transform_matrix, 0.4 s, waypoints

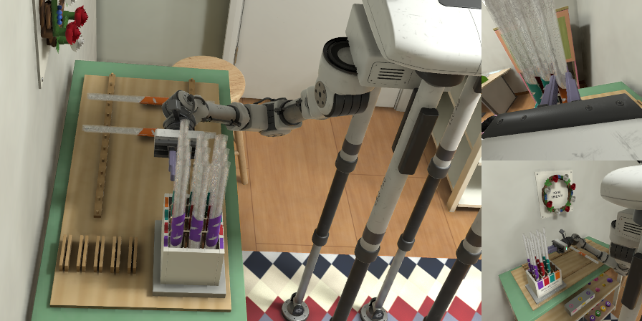R 603 180 233, 0 100 1, 100 0 0, 16. Base. Camera 688 1304 1366, -13 -71 -69, -99 6 13
matrix: -0.004 1.000 0.003 0.603 -0.005 -0.003 1.000 0.180 1.000 0.004 0.005 0.233; gripper: 0.016
base: 0.000 0.000 0.000

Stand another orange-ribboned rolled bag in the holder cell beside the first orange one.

matrix: 0.007 1.000 0.000 0.603 0.007 0.000 1.000 0.181 1.000 -0.007 -0.007 0.232; gripper: 0.026
